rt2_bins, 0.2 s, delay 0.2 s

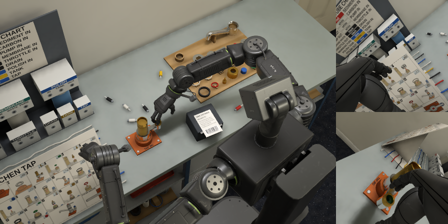R 474 54 113, 0 0 -100, 7 100 0, 67, tips 12 1 104, 19 79 107, 5 82 105, -8 34 55, -18 33 50. L 395 411 301, 0 0 -100, -100 0 0, 81, tips 13 10 103, 18 -89 104, 3 -90 105, -11 -90 102, -24 -88 86. Base. Camera -259 667 1597, 42 -36 -83, -65 -76 1

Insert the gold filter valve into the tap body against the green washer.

0 130 87 128 128 127 96 146 128 130 128 128 122 128 128 122 128 128 128 128 128 128 128 128 128 128 128 128 128 0 128 128 128 128 128 128 128 128 128 128 128 128 128 128 128 128 128 128
